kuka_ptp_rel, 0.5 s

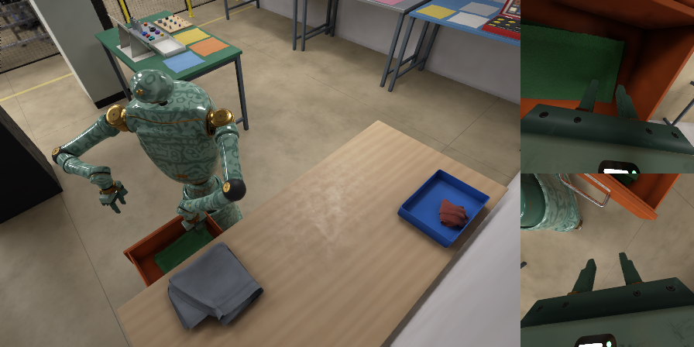R joints 65 57 -68 133 110 -120 21, 367 -225 911, 5 -1 -100, 100 2 5, 43. L joints 84 23 -124 106 89 -73 -19, 343 118 730, -8 7 -99, -74 67 11, 33. Torso joints 309. Base. Camera 1016 603 1975, -64 -15 -75, -15 99 -6

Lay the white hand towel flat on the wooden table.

R: PTP_REL {A1 0.05, A2 -0.02, A3 -0.04, A4 0.06, A5 0.03, A6 -0.05, A7 0.11}
L: PTP_REL {A1 1.88, A2 1.09, A3 0.37, A4 2.74, A5 0.57, A6 -0.83, A7 1.12}
